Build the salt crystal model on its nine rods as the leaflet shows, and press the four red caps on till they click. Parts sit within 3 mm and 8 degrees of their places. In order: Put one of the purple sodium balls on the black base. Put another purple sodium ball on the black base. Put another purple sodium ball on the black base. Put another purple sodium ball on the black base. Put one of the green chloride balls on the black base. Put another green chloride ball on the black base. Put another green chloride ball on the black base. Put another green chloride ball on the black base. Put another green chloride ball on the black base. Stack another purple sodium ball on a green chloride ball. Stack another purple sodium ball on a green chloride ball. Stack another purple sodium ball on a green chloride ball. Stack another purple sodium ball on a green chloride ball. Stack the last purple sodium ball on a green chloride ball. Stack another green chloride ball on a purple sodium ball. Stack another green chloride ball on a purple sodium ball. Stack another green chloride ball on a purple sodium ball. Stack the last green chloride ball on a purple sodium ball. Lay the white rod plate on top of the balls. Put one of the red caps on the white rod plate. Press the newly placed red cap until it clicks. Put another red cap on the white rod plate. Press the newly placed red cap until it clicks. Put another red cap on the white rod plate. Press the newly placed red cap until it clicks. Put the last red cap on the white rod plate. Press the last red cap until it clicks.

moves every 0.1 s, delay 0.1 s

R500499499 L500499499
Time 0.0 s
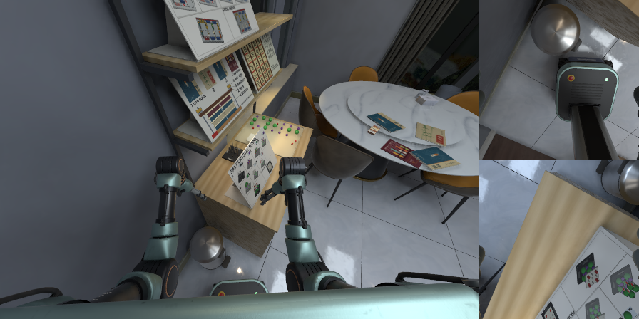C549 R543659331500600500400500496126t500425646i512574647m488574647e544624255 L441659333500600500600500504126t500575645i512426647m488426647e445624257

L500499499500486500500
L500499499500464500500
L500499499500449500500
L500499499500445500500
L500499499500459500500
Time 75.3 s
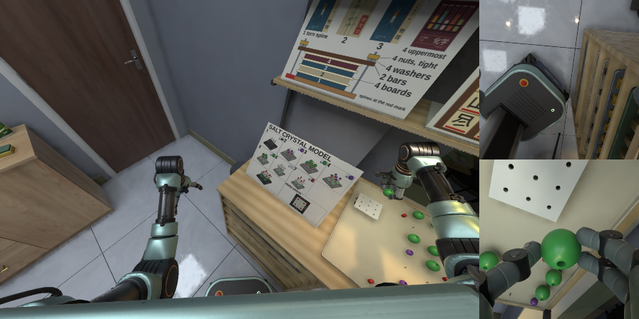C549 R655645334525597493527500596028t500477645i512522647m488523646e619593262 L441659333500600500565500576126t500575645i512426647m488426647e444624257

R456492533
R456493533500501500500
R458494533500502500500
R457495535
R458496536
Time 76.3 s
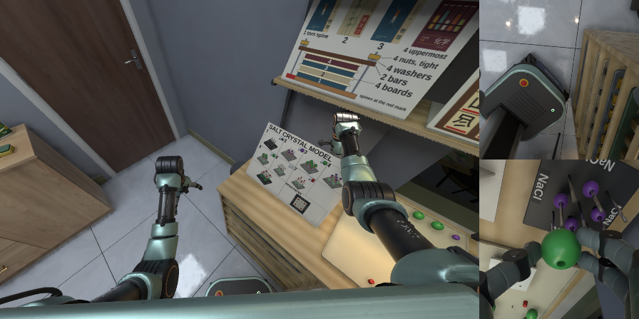C549 R611641372525597492530500595028t500477645i512522647m488523646e582591298 L441659332500600500565500576126t500575645i512426647m488426647e445624256

R493502505
hold
R499499498
hold
hold
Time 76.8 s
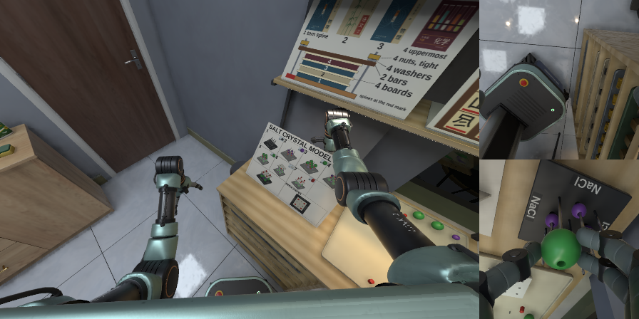C549 R607642376525597492530500595028t500477645i512522647m488523646e578588302 L441659332500600500565500576126t500575645i512426647m488426647e444624256

R499503499
R499506499
R499506498
R500506498
R500507498
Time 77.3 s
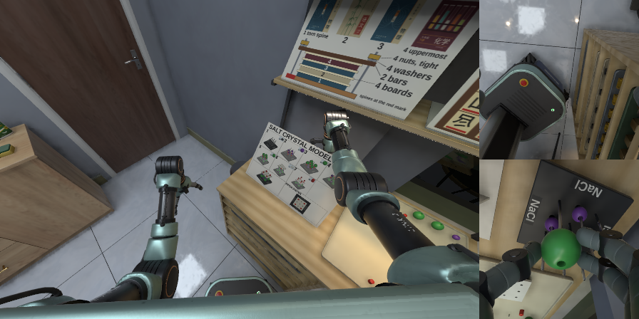C549 R607645376525597492530500595028t500477645i512522647m488523646e578589302 L441659332500600500565500576126t500575645i512426647m488426647e444624256

R499507499
R499504499
Rt500504499i500495499m500497500
Rt500501500i500498500m500499500
Rt500499500i500501500m500501500
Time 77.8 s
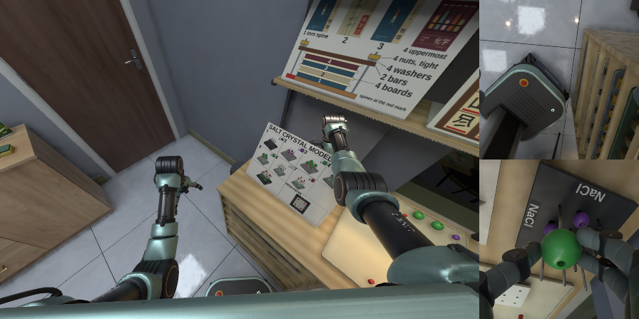C549 R607648376525597492530500595028t500477645i512522647m488523646e577588302 L441659332500600500565500576126t500575645i512426647m488426647e444624256

Rt500498500i500502500m500502500
Rt500497500i500504500m500504500
Rt500497500m500504500
Rt500497500i500503500m500502500
hold
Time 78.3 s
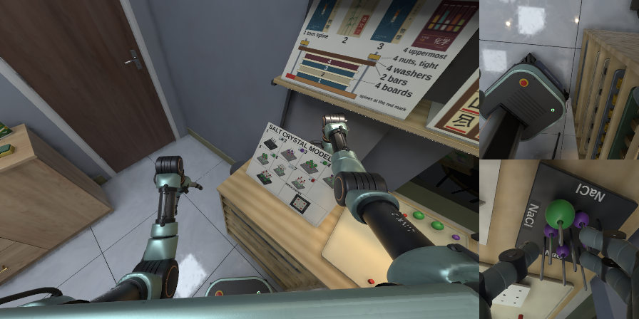C549 R607648376525597492530500595036t500474646i512526647m488526646e577588302 L441659332500600500565500576126t500575645i512426647m488426647e444624256

R500497498
R501491497
R505485495
R517486487
R530490479t500499499m500501500
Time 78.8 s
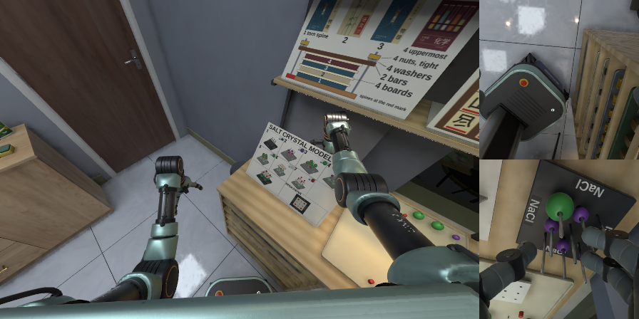C549 R608645375525597492530500595038t500472646i512527647m488527646e579589301 L441659332500600500565500576126t500575645i512426647m488426647e445624256

R539496474499498499500
R543499472499497498500t500498500i500501499
R545501470499497498500m500501500
R544501469499496498500i500502500m500502500
R544501468499496497500
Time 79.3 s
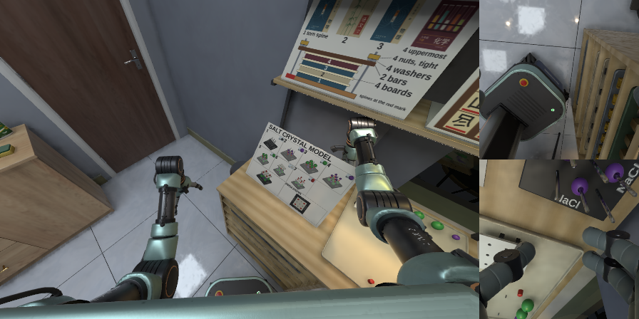C549 R629643362527596492527500596041t500470645i512528646m488528646e593596290 L441659332500600500565500576126t500575645i512426647m488426647e444624256

R543502468499496497500t500499500
R544504467500496497500i500501500
R543504467500496498500t500498500i500502500m500501500
R542504467499496497500
R541504468500496497500m500502500
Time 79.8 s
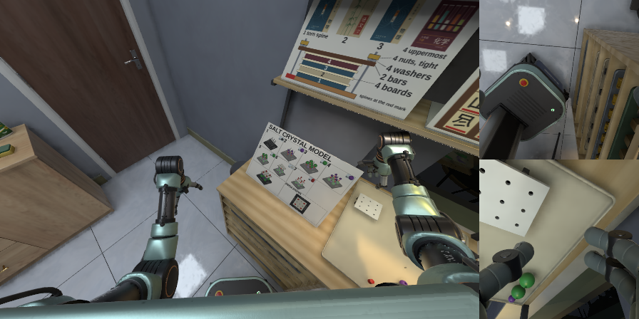C549 R653646345532594493519500598044t500469645i512530647m488530646e610596273 L441659332500600500565500576126t500575645i512426647m488426647e444624257

R542505467500496497500m500501500
R542504467500496498500t500499500i500501500m500501500
R541505467500496498500m500501500
R541505468500496497500t500499500i500501500
R543505467499496497500t500499500i500501500m500501500
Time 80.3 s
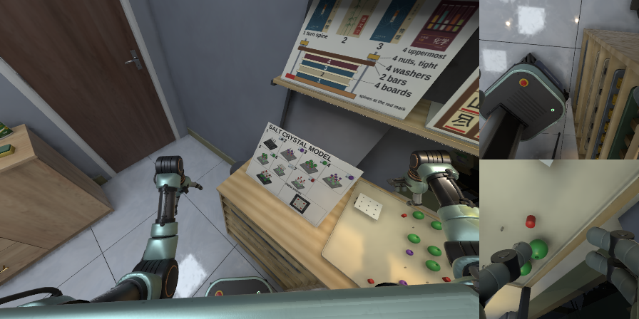C549 R676649328537593496512500599047t500468645i512531647m488531646e623589257 L441659333500600500565500576126t500575645i512426647m488426647e444624257

R542504468500496497500
R542504469500497498500
R540505470500498498500
R533507475
R525509481
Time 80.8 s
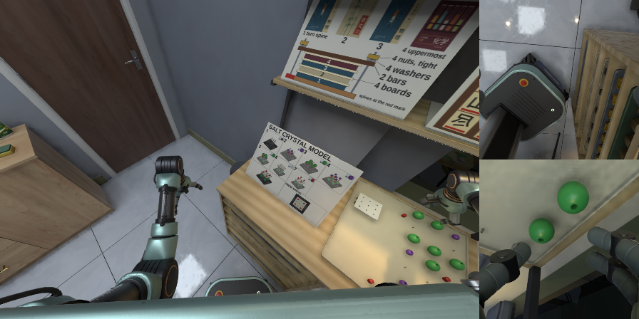C549 R700653311541591497505500600048t500467645i512532647m488532646e629582250 L441659333500600500565500576126t500575645i512426647m488426647e444624257

R515512488
R506513494
R501508497
hold
hold
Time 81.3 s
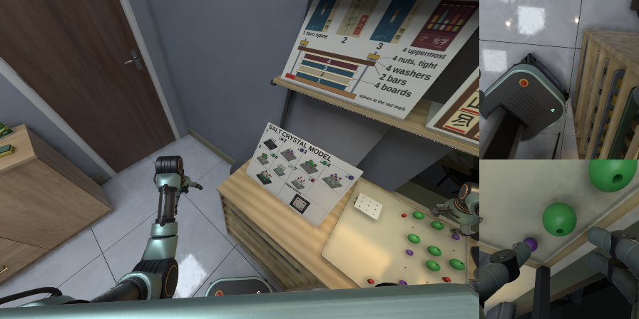C549 R708659305542591497505500600048t500467645i512532647m488532646e627583255 L441659333500600500565500576126t500575645i512426647m488426647e444624257

hold
R498504499
R497510499i500499500
R497513499t500504500i500497500m500497500
R498513499t500503500
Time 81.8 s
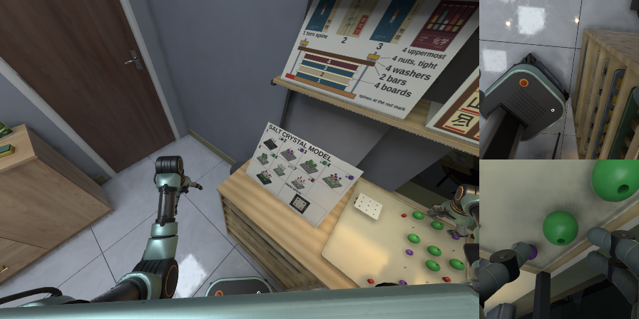C549 R708662305542591497505500600048t500467645i512532647m488532646e626585256 L441659333500600500565500576126t500575645i512426647m488426647e444624257

R499512499t500503500
R499509499t500501500m500500501
R498505499m500499500
hold
hold
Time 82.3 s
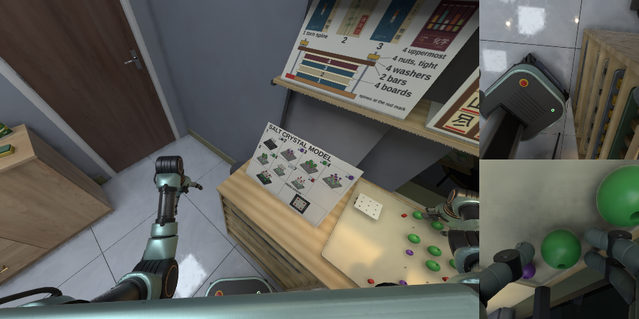C549 R707668305542591497505501600042t500470645i512529647m488529647e623586263 L441659333500600500565500576126t500575645i512426647m488426647e444624257

Rt500504500i500496500m500496500
Rt500505500i500495500m500495500
Rt500505500i500495500m500495500
Rt500505500i500495500m500495500
Rt500505500i500495500m500495500
Rt500501500i500495500m500498500
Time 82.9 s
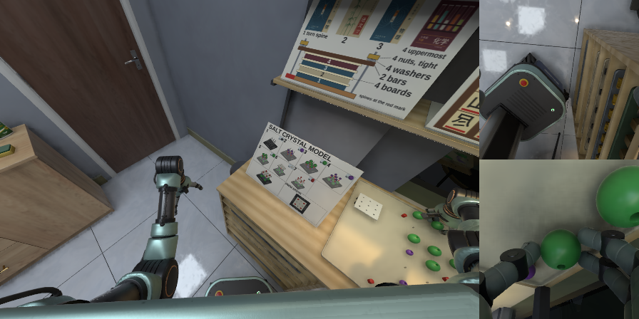C549 R707668305542591497505500600030t500476646i512523647m488523647e623586263 L441659333500600500565500576126t500575645i512426647m488426647e444624257

Rt500502499i500498499
Rt500506498i500497499m500496499
Rt500507498
Ri500496499m500495499
R499497499
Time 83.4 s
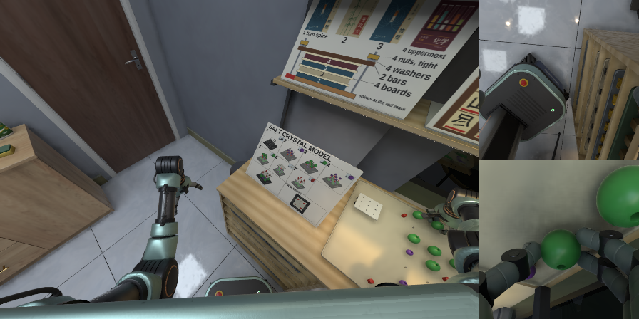C549 R707668305542591497505500600029t500477645i512522647m488523647e623586263 L441659333500600500565500576126t500575645i512426647m488426647e444624257

R499494499
R499490498
R499484498
R498478499
R492475503
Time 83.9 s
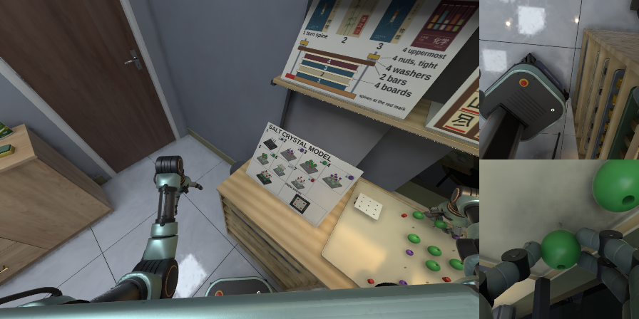C549 R708663305542591497505500600029t500477645i512522647m488522647e624586259 L441659333500600500565500576126t500575645i512426647m488426647e444624257

R485474509
R474478518
R465483525500501500500
R460486528500502500500
R458488530500503500500
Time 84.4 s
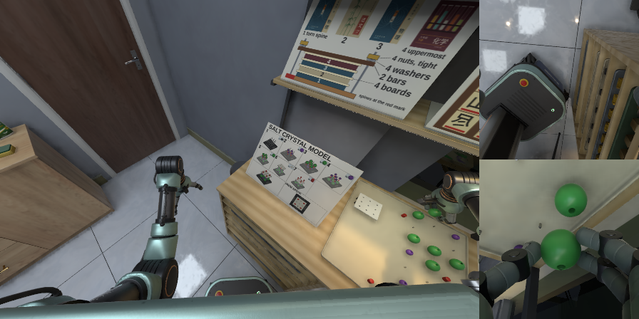C549 R695653315542591497506500600029t500477645i512522647m488522647e628583251 L441659333500600500565500576126t500575645i512426647m488426647e444624257

R460488530500503500500
R458488531
R458488531500502500500
R459488530500503500500
R459488531501503500500
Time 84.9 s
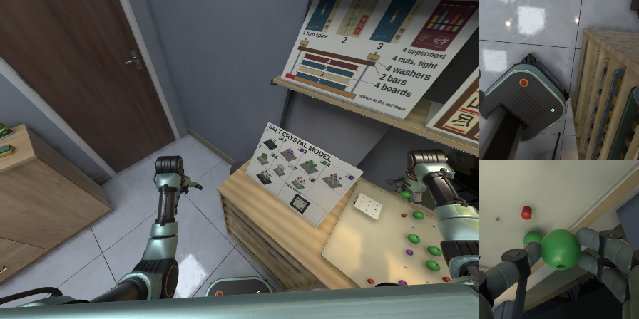C549 R673647332542590495511500599029t500477645i512522647m488522647e621591259 L441659333500600500565500576126t500575645i512426647m488426647e444624257

R458489531500503500500
R459489530500503500500
R458489530500503500500
R458490531500502500500
R459491531500502500500
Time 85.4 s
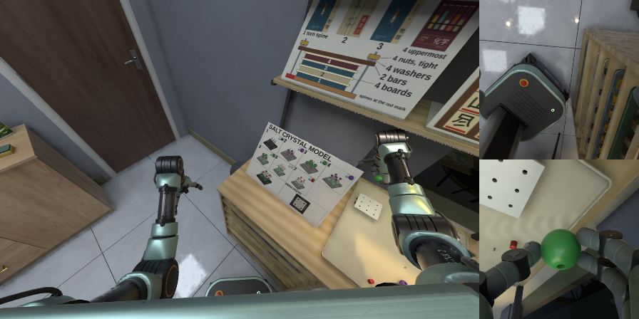C549 R651642349542591493516500599028t500477645i512522647m488522647e607597275 L441659333500600500565500576126t500575645i512426647m488426647e444624257

R458492531500503500500
R457494531500503500500
R457496531500502500500
R459497530501502500500
R464500526
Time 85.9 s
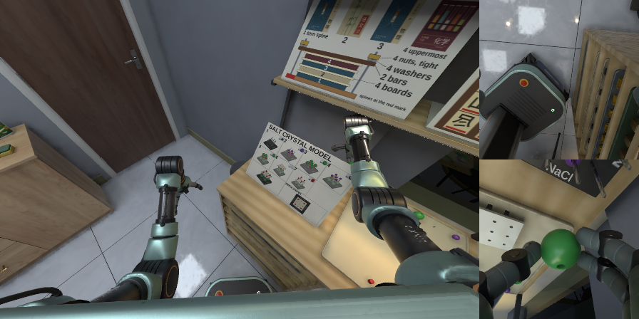C549 R629639367541591491521501598028t500477645i512522647m488522647e589594293 L441659332500600500565500576126t500575645i512426647m488426647e444624256

R470502522
R480506514
R488508507
R495506502
hold
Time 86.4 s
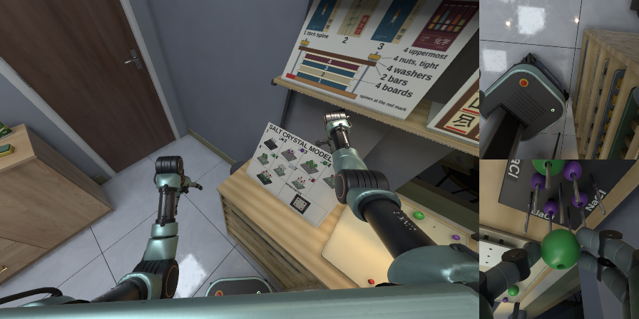C549 R617642376541591491522500598028t500477645i512522647m488522647e578587303 L441659332500600500565500576126t500575645i512426647m488426647e445624256

R499499498500500500500
hold
hold
R500502498
R500506498
R500507498
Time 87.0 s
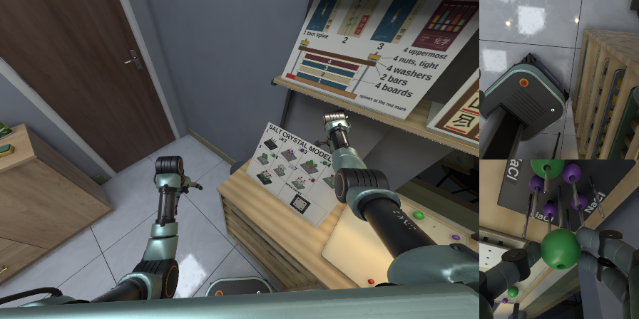C549 R617643376541591491522500598028t500477645i512522647m488522647e578586303 L441659332500600500565500576126t500575645i512426647m488426647e444624256

R499506499
R499506499
R499506498
R499503498
Rt500504499i500497499m500496499
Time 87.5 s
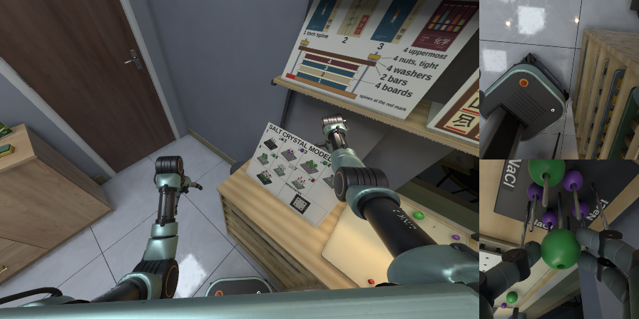C549 R617648376541591491522500598028t500477645i512522647m488522647e577585304 L441659332500600500565500576126t500575645i512426647m488426647e444624256

Rt500501500i500499500m500499500
Rt500499500i500501500m500501500
Rt500498500i500502500m500502500
Rt500497500i500504500m500503500
Rt500496500i500504500m500504500
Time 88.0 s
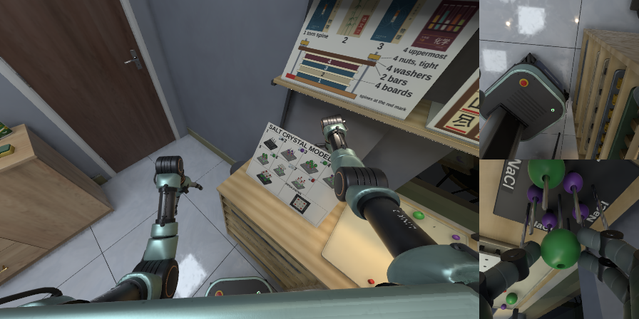C549 R617648376541591491522500598031t500475646i512524647m488524647e577585304 L441659332500600500565500576126t500575645i512426647m488426647e444624256

hold
hold
R500497498
R501490497
R505484496
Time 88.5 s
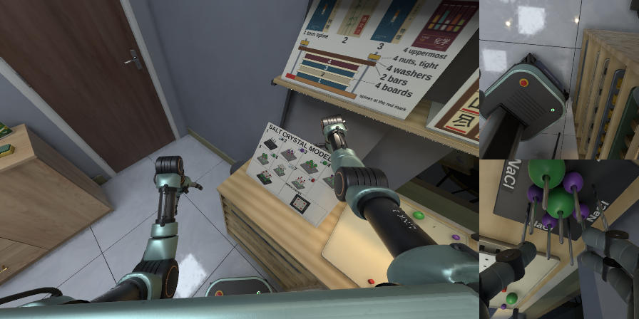C549 R617648376541591491522500598039t500472646i512527647m488528647e577586304 L441659332500600500565500576126t500575645i512426647m488426647e444624256

R519485490
R534491484500499500500t500499500i500501500
R545496479500496501500
R548500475500493501500t500498500i500502500m500502500
R548502470500491501500
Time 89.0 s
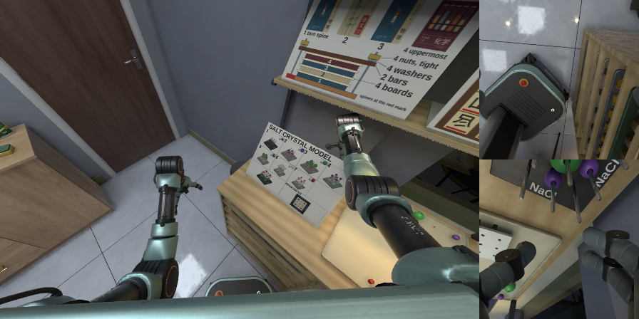C549 R630643371541591492519500598040t500471646i512528647m488528647e586590298 L441659332500600500565500576126t500575645i512426647m488426647e445624256

R546502467501490501500
R543503464501489502500
R541504461500489502500t500499500i500501500m500501500
R539505460500490502500
R539505459500490502500t500498500i500502500m500502500
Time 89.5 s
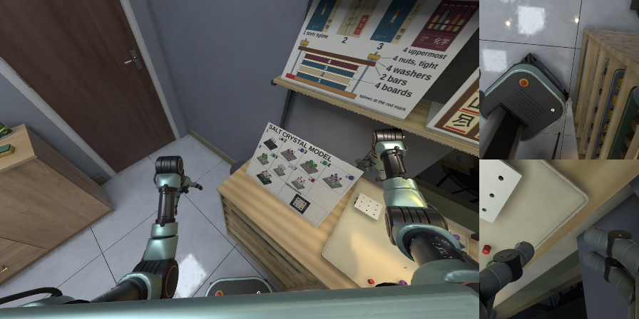C549 R655645353539592500500500600043t500469646i512530647m488530647e606596278 L441659332500600500565500576126t500575645i512426647m488426647e444624256

R539505459500490502500
R539505460500490502500t500498500i500502500
R538505462500490502500
R540505462499490501500
R540505465499491501500
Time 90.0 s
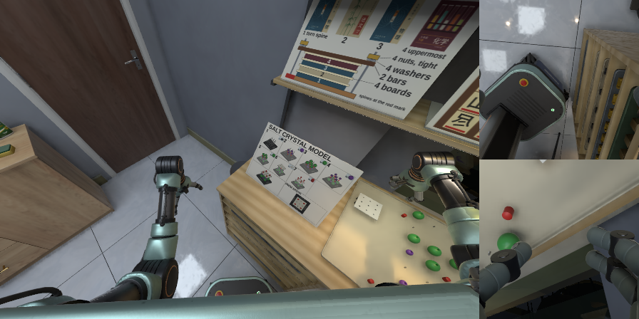C549 R677649332535593507481500598047t500467646i512532647m488531647e625587255 L441659333500600500565500576126t500575645i512426647m488426647e444624257

R538506468500493501500
R531509474500496501500
R522512481
R511515490
R503515496
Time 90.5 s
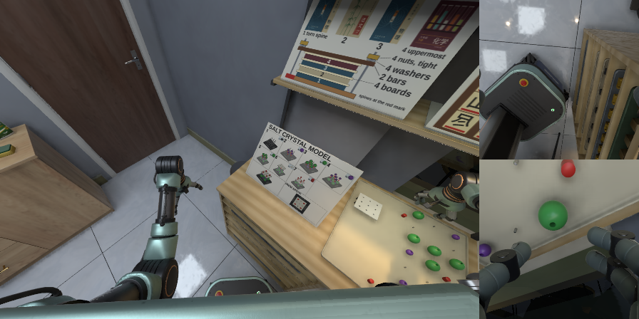C549 R695654317532594510471500596048t500467646i512532647m488531647e630581249 L441659333500600500565500576126t500575645i512426647m488426647e444624257

R500509498
hold
hold
hold
hold
hold
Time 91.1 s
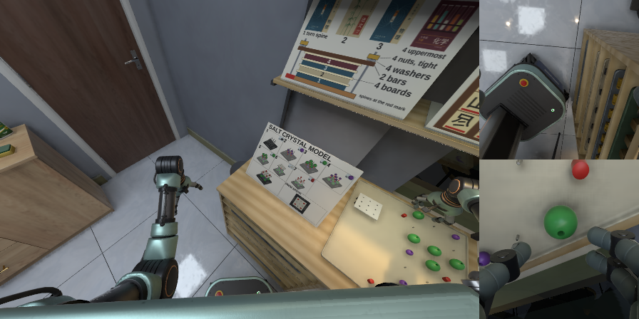C549 R696659316533594509471501596048t500467646i512532647m488531647e628584251 L441659333500600500565500576126t500575645i512426647m488426647e444624257

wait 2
R499504498
R499509498t500501499i500499499m500498499
R498513499t500502500i500498500m500499500
R498514500501499500500t500501500i500499500m500499500
R499512499t500503500i500497500m500497500
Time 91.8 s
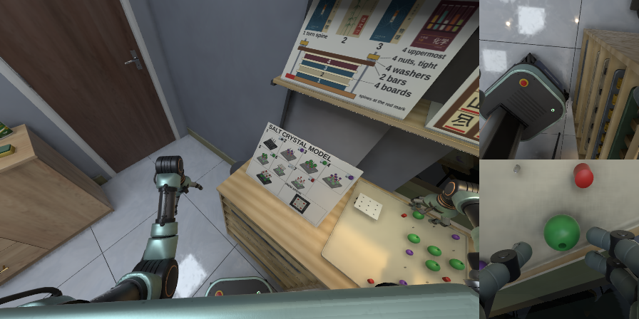C549 R696664316532594510471500596046t500468645i512531647m488530647e626586253 L441659333500600500565500576126t500575645i512426647m488426647e444624257

R499509498t500502500i500498500m500499500
R499505499t500503499i500497499m500497499
Rt500501500i500499500m500500499
hold
Rt500499500i500501500m500501500
Rt500504500i500495500m500496500
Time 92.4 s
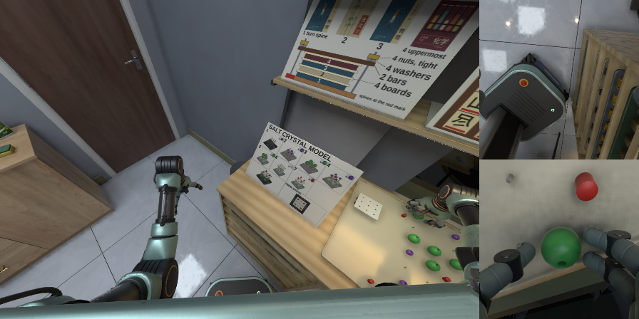C549 R696668316532594510470500595041t500471645i512528647m488529646e624588255 L441659333500600500565500576126t500575645i512426647m488426647e444624257

hold
Rt500504500
Rt500504500i500495500m500496500
Rt500504500i500495500m500496500
Rt500504500i500499500
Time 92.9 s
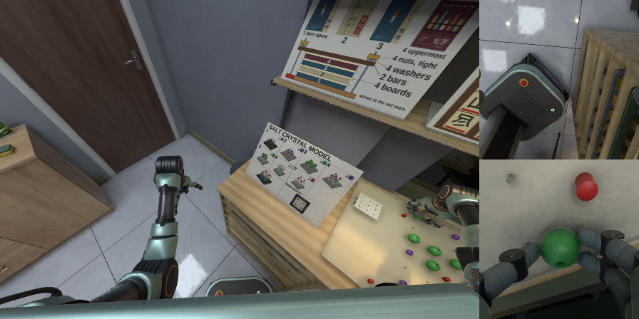C549 R696668316532594510470500595031t500476645i512523647m488523646e624588255 L441659333500600500565500576126t500575645i512426647m488426647e444624257

Rt500499500i500501500m500496501
Rt500502499i500498499m500500501
R499497498t500505498i500494498m500498499
R499493498t500505499i500495499
R499487499t500504499
